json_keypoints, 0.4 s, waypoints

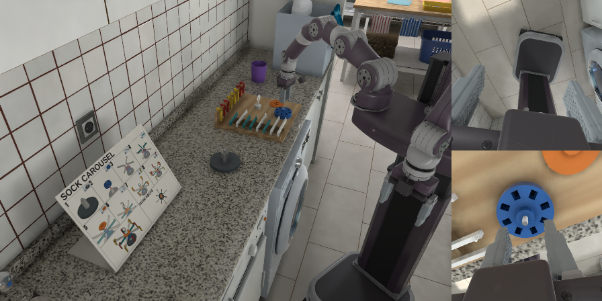R -42 -693 100, 0 0 -100, -96 -28 0, 40. L 382 156 280, 0 0 -100, 0 -100 0, 94. Base. Camera 1162 421 971, -48 -64 -59, -80 60 0
{"right": {"points": [-42.1, -692.6, 220.4, -13.0, -684.5, 100.5, -70.2, -701.3, 100.3]}, "left": {"points": [382.2, 155.4, 400.4, 382.1, 98.5, 280.3, 382.2, 212.5, 280.5]}, "base": [0.0, 0.0, 0.000]}

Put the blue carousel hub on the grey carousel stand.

{"right": {"points": [-38.9, -690.3, 165.0, -10.6, -681.4, 44.9, -67.9, -698.3, 45.0]}, "left": {"points": [382.2, 155.4, 400.4, 382.2, 98.4, 280.4, 382.2, 212.4, 280.4]}}
